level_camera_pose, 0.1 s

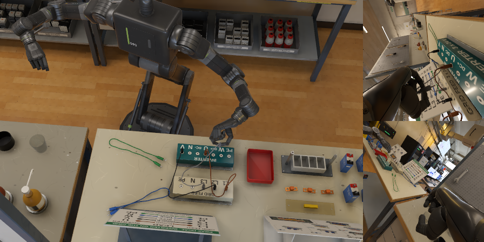R -619 1463 1193, 22 91 -36, 46 -42 -78, 10, tips 18 29 106, 17 65 108, 6 43 74, -10 40 66, -22 39 60. L 183 1554 836, -14 47 -87, 99 10 -11, 1, tips 18 -35 106, 19 -56 108, 6 -45 62, -10 -43 55, -22 -42 51. Base. Camera 1716, 1 85 53, 100 -1 0
R345866548522591464546458422010t500500500i500500500m500500500r500500500l500500500 L546889459486547413599510489001t500500500i500500500m500500500r500500500l500500500 B500500500

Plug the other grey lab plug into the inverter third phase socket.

Rr500500499 L550895460484542411599506485000t502485492i502514492l501500501
